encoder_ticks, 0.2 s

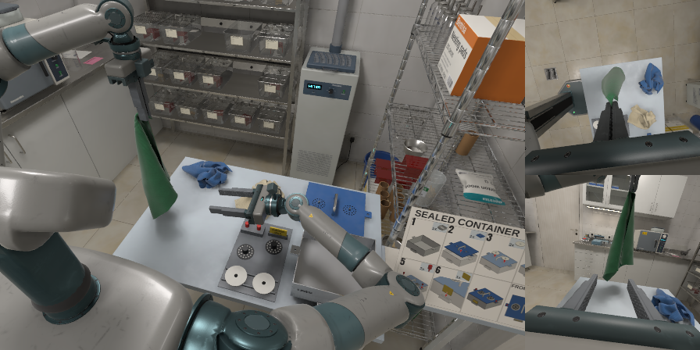R joints 51 43 -64 110 -53 36 -65, 537 13 206, -1 98 -17, 100 1 0, 70. L joints 125 38 -95 94 119 -104 -31, 564 222 468, 0 0 -100, 100 1 0, 3. Torso joints 763. Base. Camera -52 -285 912, 71 19 -68, 27 -96 2
2631,2543,1315,3299,1445,2455,1312,70,3470,2485,964,3116,3400,860,1691,3,763,0,0,2048

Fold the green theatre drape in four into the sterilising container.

2631,2543,1315,3299,1444,2455,1311,70,3470,2485,964,3116,3400,860,1691,3,763,0,0,2048
